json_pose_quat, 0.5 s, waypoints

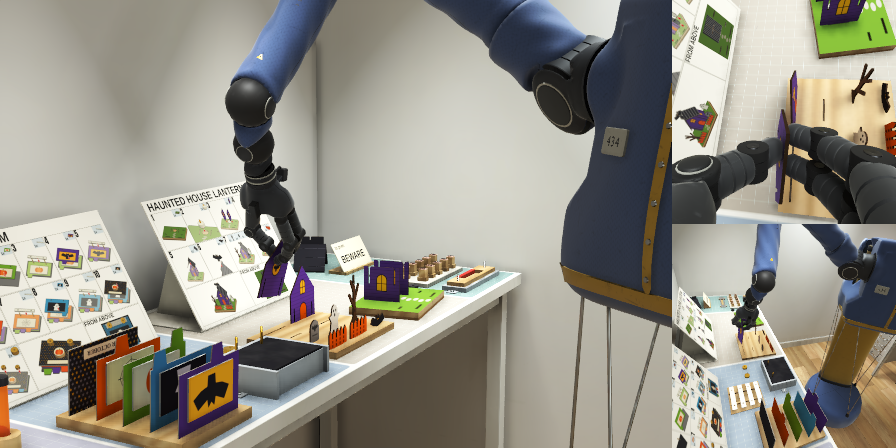R 433 -736 163, -31 -38 -87, -61 78 -12, 0, tips 0 -11 176, 15 10 177, -15 9 177. Base. Camera 1143 1125 551, -41 -90 -17, -91 41 0
{"arm": {"position": [0.433, -0.736, 0.163], "rotation": [0.216, 0.299, -0.919, 0.138], "gripper": 0.000, "thumb": [0.000, -0.011, 0.176], "index": [0.015, 0.010, 0.177], "middle": [-0.015, 0.009, 0.177]}, "base": [0.000, 0.000, 0.000]}

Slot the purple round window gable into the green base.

{"arm": {"position": [0.269, -0.832, 0.223], "rotation": [0.012, 0.317, -0.891, 0.325], "thumb": [0.000, 0.000, 0.171], "index": [0.015, 0.002, 0.174], "middle": [-0.015, 0.001, 0.174]}, "base": [0.000, 0.000, -0.001]}
